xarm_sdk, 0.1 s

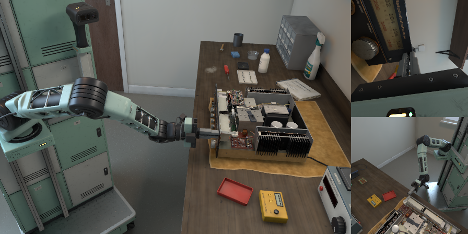R 699 459 922, 69 72 1, -5 4 100, 5. Camera 1265 -207 1603, -63 52 -57, 63 78 2
arm.set_servo_cartesian([699.0, 459.1, 922.3, 89.6, 3.7, 136.3])
arm.set_gripper_position(42)

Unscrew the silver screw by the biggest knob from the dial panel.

arm.set_servo_cartesian([698.6, 459.3, 923.4, 89.8, 35.2, 136.4])
arm.set_gripper_position(3)
